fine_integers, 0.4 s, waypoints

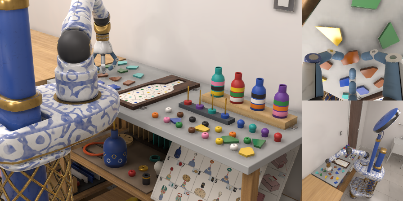R 495 412 22, 0 0 -100, 35 -94 0, 46, tips 0 -31 133, 27 16 133, -27 15 132. Base. Camera -812 -1275 708, 64 67 -36, 72 -69 0
49459,41199,2223,30900,5601,-21,4623,0,-3128,13284,2686,1560,13251,-2693,1536,13241,0,0,0

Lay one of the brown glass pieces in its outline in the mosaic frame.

49114,40989,-122,30934,5747,-119,4623,0,-3092,13269,2620,1536,13258,-2714,1562,13270,4,17,5
